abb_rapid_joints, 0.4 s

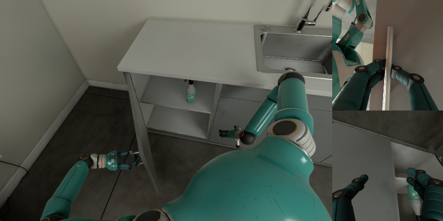R joints 82 78 -124 130 -7 -74 53, 357 -374 599, 56 -25 -79, 41 91 -1, 86, tips 0 -52 145, 12 51 147, -12 51 147. L joints 65 72 -60 85 -27 74 -21, 425 187 753, -33 -88 -33, 94 -35 -1, 0, tips 0 5 143, 12 -1 144, -12 3 143. Torso joints 367. Camera 43 187 1558, 55 -26 -79, -51 -86 -7
T_ROB_R: MoveAbsJ [81.7,77.9,-123.7,130.3,-7.2,-74.4,53.4], vmax, fine, tool0;
T_ROB_R: g_MoveTo 86.0;
T_ROB_R: Set_thumb [0.0,-52.4,145.4];
T_ROB_R: Set_index [11.5,50.7,146.9];
T_ROB_R: Set_middle [-11.5,50.7,146.9];
T_ROB_L: MoveAbsJ [64.9,71.9,-60.2,84.6,-27.1,74.4,-21.0], vmax, fine, tool0;
T_ROB_L: g_MoveTo 0.0;
T_ROB_L: Set_thumb [0.0,5.1,143.4];
T_ROB_L: Set_index [11.5,-1.4,144.0];
T_ROB_L: Set_middle [-11.5,2.7,142.5];
Set_torso [366.5];

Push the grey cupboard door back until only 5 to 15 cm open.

T_ROB_R: MoveAbsJ [81.6,77.9,-123.7,130.3,-7.3,-74.4,53.4], vmax, fine, tool0;
T_ROB_R: g_MoveTo 86.3;
T_ROB_R: Set_index [11.5,51.0,146.9];
T_ROB_R: Set_middle [-11.5,50.5,146.8];
T_ROB_L: MoveAbsJ [65.7,66.7,-62.0,96.9,-30.8,59.1,-13.9], vmax, fine, tool0;
T_ROB_L: Set_thumb [0.0,-16.4,130.9];
T_ROB_L: Set_index [11.5,11.9,136.5];
T_ROB_L: Set_middle [-11.5,11.3,137.1];
